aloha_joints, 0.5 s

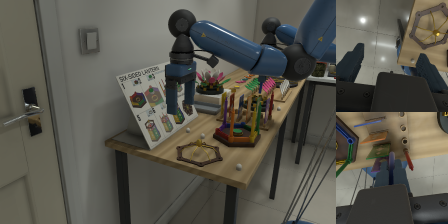R joints -11 -7 122 0 -112 11, 381 -157 210, 5 0 -100, 0 -100 0, 11. L joints 27 18 97 0 -114 -27, 482 417 235, 0 0 -100, 0 -100 0, 94. Torso joints 832. Base. Camera 126 1092 489, 48 -81 -34, -86 -51 0
[0.465, 0.309, 1.685, 0.000, -1.994, -0.465, 1.00, -0.197, -0.120, 2.131, -0.006, -1.963, 0.195, 0.12, 0.832, 0.000, 0.000, 0.000]

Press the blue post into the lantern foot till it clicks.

[0.464, 0.309, 1.686, 0.000, -1.995, -0.464, 1.00, -0.456, 0.021, 1.952, -0.001, -1.940, 0.456, 0.00, 0.832, 0.000, 0.000, 0.000]
